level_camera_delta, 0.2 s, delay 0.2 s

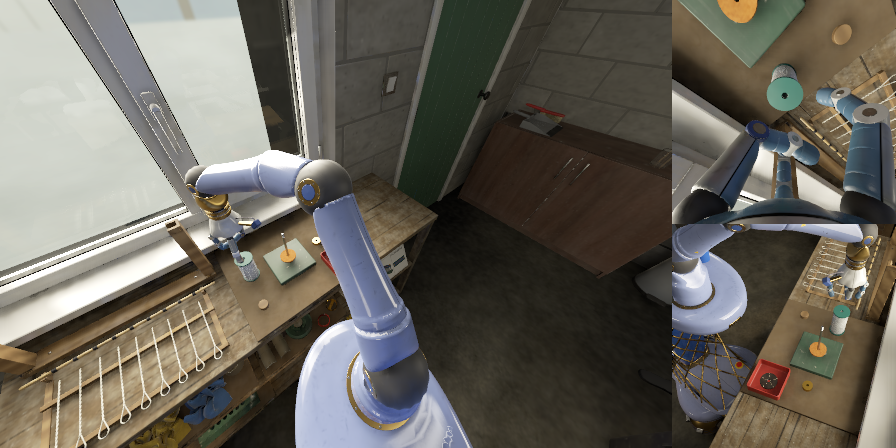R -308 567 427, 0 100 -1, -58 -1 -82, 68, tips 0 28 102, 42 24 146, -42 25 147. Base. Camera 743, 0 73 68, 100 0 0

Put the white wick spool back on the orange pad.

R500512500500500500471t500472528i487492500m513493500 B500500500
